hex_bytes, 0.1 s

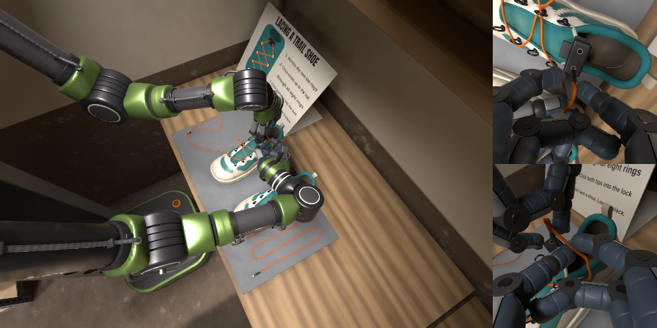R 76 630 353, -1 40 92, 98 19 -7, 0, tips 0 -8 145, 12 6 145, -12 -21 98. L 61 617 386, 1 100 -8, 69 5 72, 0, tips 0 9 145, 12 -18 146, -12 21 97. Base. Camera 800, 0 91 41, 100 0 0

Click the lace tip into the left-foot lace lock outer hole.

800800800800800800FFF800800800800800800800800800800800800800800800FFF800800800800800800800800800800800800
